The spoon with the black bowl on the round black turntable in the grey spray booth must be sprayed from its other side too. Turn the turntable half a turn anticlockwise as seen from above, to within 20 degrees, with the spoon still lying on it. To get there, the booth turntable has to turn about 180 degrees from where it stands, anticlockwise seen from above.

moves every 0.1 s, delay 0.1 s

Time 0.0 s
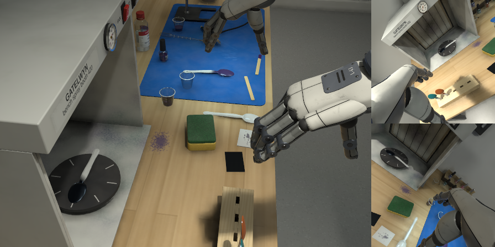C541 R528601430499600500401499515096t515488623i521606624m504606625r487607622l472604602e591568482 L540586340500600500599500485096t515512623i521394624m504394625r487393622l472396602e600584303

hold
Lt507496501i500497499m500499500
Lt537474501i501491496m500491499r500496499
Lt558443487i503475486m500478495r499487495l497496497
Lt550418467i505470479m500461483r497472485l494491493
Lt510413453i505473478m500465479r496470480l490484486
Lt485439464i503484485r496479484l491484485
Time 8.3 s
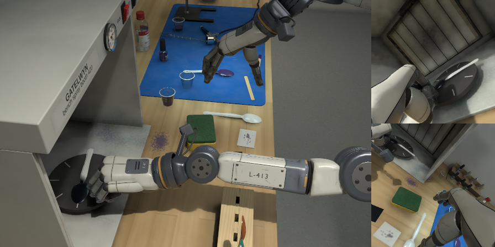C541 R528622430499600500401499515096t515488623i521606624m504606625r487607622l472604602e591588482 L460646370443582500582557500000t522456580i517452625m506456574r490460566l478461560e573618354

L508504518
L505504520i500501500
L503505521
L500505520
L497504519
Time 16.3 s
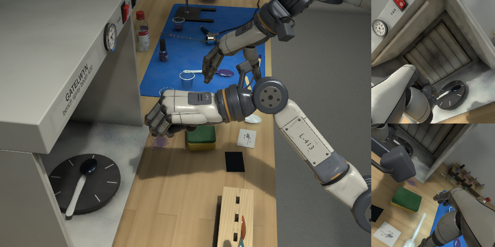C541 R528622430499600500401499515096t515488623i521606624m504606625r487607622l472604602e591588482 L487619383443582500582557500000t521456580i517453624m506456574r490460566l478461560e581632351

Lt497511532i499468505m499493527r500503516l501502508
Lt495536543i502458503m498467546r498483545l500496532
Lt495553532i503455497m498444542r497450552l496468547
Lt497545511i504471495m499451522r497435535l496435532
Li503485496m500468504r500457512l496445511
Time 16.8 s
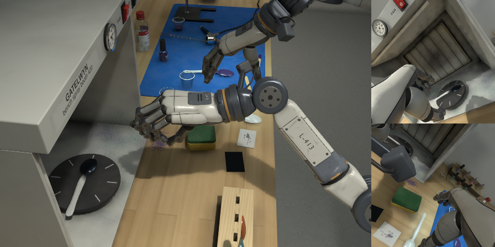C541 R528622430499600500401499515096t515488623i521606624m504606625r487607622l472604602e591588482 L487619383443582500582557500085t515503625i519400626m504407626r487417623l477431608e581632351

Lt500509498m500486499r500481499l497470496
Lr500490498l499490496
hold
hold
Ll500498499
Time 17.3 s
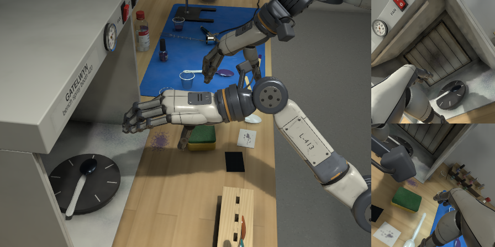C541 R528622430499600500401499515096t515488623i521606624m504606625r487607622l472604602e591588482 L487619383443582500582557500096t515512623i521397625m504394625r487393622l473398603e581632351

hold
hold
Ll499499500
hold
Ll499499500
hold
hold
hold
Ll500499499
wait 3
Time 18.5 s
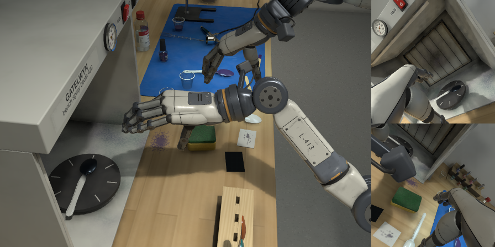C541 R528622430499600500401499515096t515488623i521606624m504606625r487607622l472604602e591588482 L487619383443582500582557500096t515512623i521397625m504394625r487393621l472399604e581632351

done
